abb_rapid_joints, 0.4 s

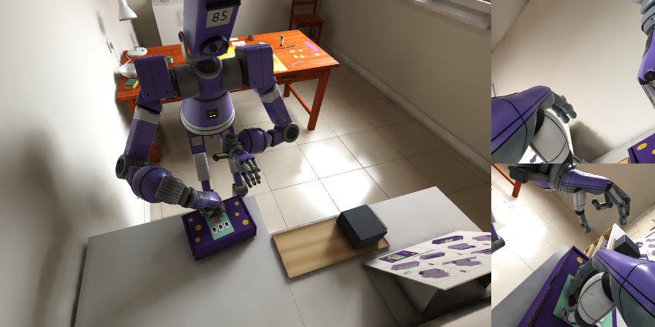R joints 60 33 -29 104 76 -92 -55, 454 -113 888, 8 -2 -100, -10 99 -3, 19, tips 16 30 124, 21 63 125, 4 64 125, -13 65 122. L joints 45 28 -78 129 -73 -94 76, 421 59 954, 85 16 -50, -49 -10 -86, 70, tips 14 -4 125, 24 -89 126, 6 -89 126, -10 -40 66. Torso joints 430. Base. Camera 910 -121 1644, -64 20 -75, 31 95 -1
T_ROB_R: MoveAbsJ [59.6,33.3,-29.5,104.1,75.6,-91.9,-54.7], vmax, fine, tool0;
T_ROB_R: g_MoveTo 18.6;
T_ROB_R: Set_thumb [15.6,29.8,124.1];
T_ROB_R: Set_index [21.2,62.8,124.6];
T_ROB_R: Set_middle [4.0,63.9,125.1];
T_ROB_R: Set_ring [-12.6,64.7,122.0];
T_ROB_L: MoveAbsJ [44.8,28.4,-78.2,128.7,-73.1,-93.8,76.3], vmax, fine, tool0;
T_ROB_L: g_MoveTo 69.6;
T_ROB_L: Set_thumb [14.4,-4.5,124.5];
T_ROB_L: Set_index [23.6,-88.8,125.6];
T_ROB_L: Set_middle [6.4,-89.4,125.5];
T_ROB_L: Set_ring [-9.9,-40.0,65.5];
Set_torso [430.0];
Set_base [0.0,0.0,0.0];

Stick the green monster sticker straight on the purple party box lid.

T_ROB_R: MoveAbsJ [61.2,32.2,-30.2,105.3,75.4,-93.1,-51.8], vmax, fine, tool0;
T_ROB_R: g_MoveTo 19.6;
T_ROB_R: Set_thumb [15.5,29.7,124.1];
T_ROB_R: Set_index [21.2,64.7,125.6];
T_ROB_R: Set_middle [4.0,64.8,126.0];
T_ROB_R: Set_ring [-12.6,65.5,122.0];
T_ROB_L: g_MoveTo 69.3;
T_ROB_L: Set_thumb [14.5,-4.9,124.5];
T_ROB_L: Set_index [23.5,-89.1,125.6];
T_ROB_L: Set_middle [6.3,-88.9,125.6];
T_ROB_L: Set_ring [-9.9,-40.0,65.7];
Set_base [0.1,0.1,0.0];
